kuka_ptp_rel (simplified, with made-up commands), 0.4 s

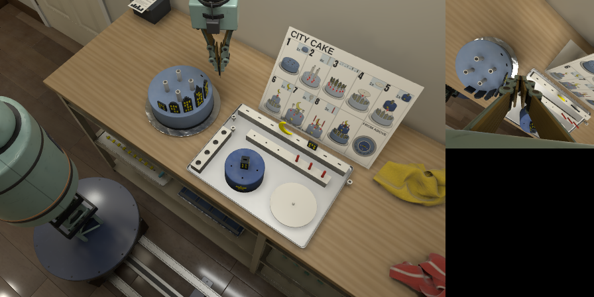R joints 33 33 116 -2 30 -60, 596 -371 229, 0 -2 -100, 49 -87 2, 4. Torso joints 220. Base. Camera 18 -824 1044, 37 30 -88, 58 -81 -3

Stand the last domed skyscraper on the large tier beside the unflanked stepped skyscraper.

PTP_REL {A1 -4.34, A2 1.94, A3 4.94, A4 -0.09, A5 -6.86, A6 -11.20}
GRIP(5.7)
